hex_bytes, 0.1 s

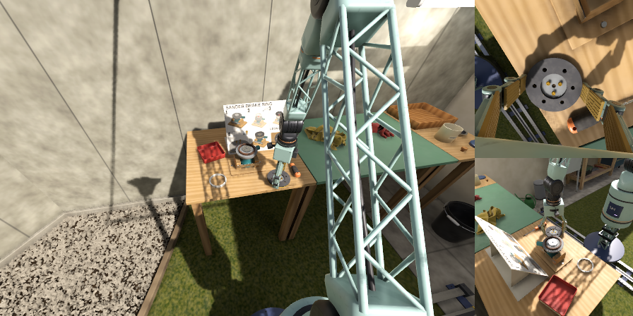R 226 761 689, 0 100 0, 41 0 91, 122. Base. Camera 778, 0 67 74, 100 0 0

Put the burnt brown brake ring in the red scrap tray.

800800800800800800312800800800
